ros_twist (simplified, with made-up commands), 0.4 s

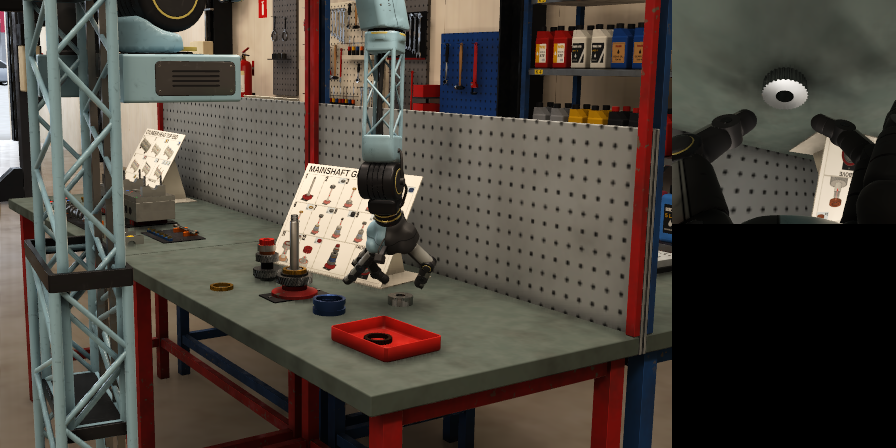R 651 159 55, 37 31 -88, -64 77 0, 62, tips 0 -44 169, 30 122 160, 0 42 171, -30 123 158. Camera -356 -1657 544, 41 89 -17, 91 -42 1

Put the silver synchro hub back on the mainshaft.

twist: {linear: {x: -0.001, y: -0.001, z: -0.011}, angular: {x: 0.00, y: 0.00, z: 0.00}}
gripper: {position: 0.063}
thumb: {thumb_x: 0.000, thumb_y: 0.000, thumb_z: 0.000}
index: {index_x: 0.000, index_y: 0.000, index_z: 0.000}
middle: {middle_x: 0.000, middle_y: 0.000, middle_z: 0.000}
ring: {ring_x: 0.000, ring_y: 0.000, ring_z: 0.000}
